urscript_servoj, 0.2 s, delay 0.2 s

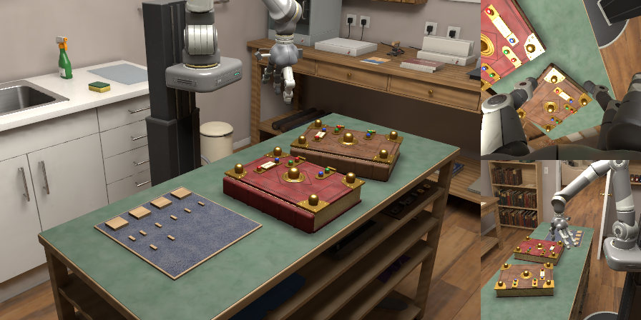R joints 54 11 46 125 -25 56 -151, 461 -77 1117, 0 0 -100, -70 71 0, 89, tips 0 -57 176, 30 125 157, 0 55 178, -30 125 157. Torso joints 867. Base. Camera 1200 -1557 1616, -48 77 -42, 85 53 0
servoj([0.9372, 0.1925, 0.8012, 2.1772, -0.4401, 0.9780, -2.6300])
rq_move(105)
set_thumb([0.000, -0.057, 0.176])
set_index([0.030, 0.125, 0.157])
set_middle([0.000, 0.055, 0.178])
set_ring([-0.030, 0.125, 0.157])
set_torso([0.867])
set_base([0.000, 0.000, 0.0000])

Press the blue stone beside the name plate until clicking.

servoj([1.0263, 0.1286, 0.7406, 2.2065, -0.3792, 0.9835, -2.6480])
rq_move(104)
set_thumb([0.000, -0.058, 0.176])
set_middle([0.000, 0.056, 0.178])
set_base([0.000, 0.000, -0.0001])
